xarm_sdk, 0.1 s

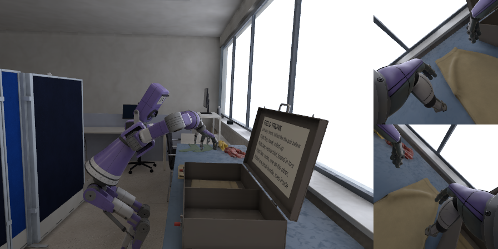R 562 -102 183, 1 0 -100, 99 17 1, 75, tips 15 2 124, 21 92 125, 4 92 125, -13 92 122. L 561 97 183, 0 -1 -100, -99 17 0, 75, tips 15 -1 125, 21 -91 125, 4 -92 125, -13 -93 122. Base. Camera 155 -1687 543, 16 98 -12, 99 -16 3
right.set_servo_cartesian([561.8, -102.0, 182.7, 179.7, 0.1, 99.9])
right.set_gripper_position(663)
right.move_thumb(14.9, 2.1, 124.3)
right.move_index(21.0, 91.6, 125.4)
right.move_middle(3.8, 92.2, 125.3)
right.move_ring(-12.8, 92.2, 121.6)
left.set_servo_cartesian([561.0, 97.2, 182.5, 179.8, -0.4, -99.7])
left.set_gripper_position(666)
left.move_thumb(15.1, -1.5, 124.7)
left.move_index(21.2, -91.4, 125.4)
left.move_middle(4.0, -92.0, 125.2)
left.move_ring(-12.7, -93.0, 121.9)
base.move(0.0, 0.0, 0.0)

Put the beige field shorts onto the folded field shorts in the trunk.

right.set_servo_cartesian([562.6, -102.4, 182.2, 179.8, 0.2, 99.9])
right.set_gripper_position(660)
right.move_thumb(14.8, 2.3, 124.3)
right.move_index(21.0, 91.9, 125.2)
right.move_middle(3.8, 92.0, 125.3)
right.move_ring(-12.8, 92.5, 121.6)
left.set_servo_cartesian([561.5, 96.6, 181.9, 179.9, -0.4, -99.7])
left.set_gripper_position(668)
left.move_thumb(14.4, -1.4, 124.4)
left.move_index(21.1, -91.6, 125.4)
left.move_middle(4.0, -92.2, 125.2)
left.move_ring(-12.7, -92.8, 121.9)
base.move(-9.6, 24.1, -4.7)
